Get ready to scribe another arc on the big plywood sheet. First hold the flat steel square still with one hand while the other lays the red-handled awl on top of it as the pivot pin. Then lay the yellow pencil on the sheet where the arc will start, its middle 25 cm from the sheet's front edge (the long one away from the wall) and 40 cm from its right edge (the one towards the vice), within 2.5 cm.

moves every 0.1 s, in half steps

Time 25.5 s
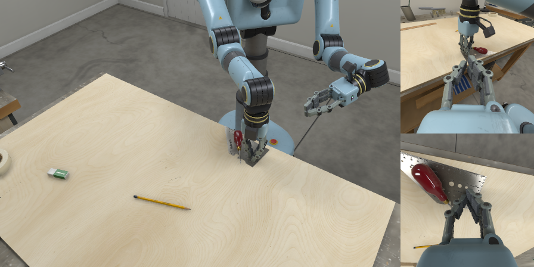C544 R529682416501600499592499461000e511632493 L571656432412527460459500591003e611661531

R419522521
R405522522503496504500
R394522525
R390522525503496504500
R387520526 L498500499
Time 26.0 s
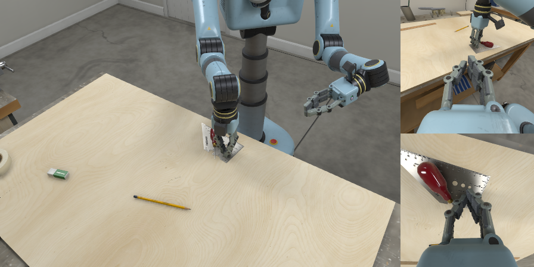C544 R507682420501600500593499463000e498644498 L571656432412527460459500591003e612661531

R385520525
R385520525503498504500
R387520526503496504500
R388520529
R388522529501496503500
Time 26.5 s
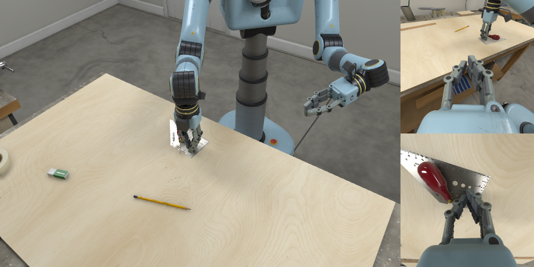C544 R483682425501600500594499465000e479649502 L571656433412527460459500591003e611661531

R388520531501496503500
R390520537
R392520545503496504500
R395520551
R403520563501496503500
